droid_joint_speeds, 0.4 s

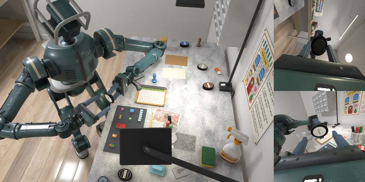R joints 74 55 -76 109 -12 45 -85, 406 -38 232, -14 99 0, 99 14 0, 84. L joints 62 60 -66 135 -129 10 118, 399 20 235, 39 -92 0, -1 0 100, 52. Torso joints 270. Base. Camera 1090 -317 1086, -55 40 -73, 60 80 -2

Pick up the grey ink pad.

[0.03, -0.20, -0.03, 0.03, -0.09, -0.22, 0.06, 0.24, 0.00, 0.00, 0.00, 0.00, 0.00, 0.01, 0.00, 0.61, 0.000, 0.000, 0.000, 0.000]
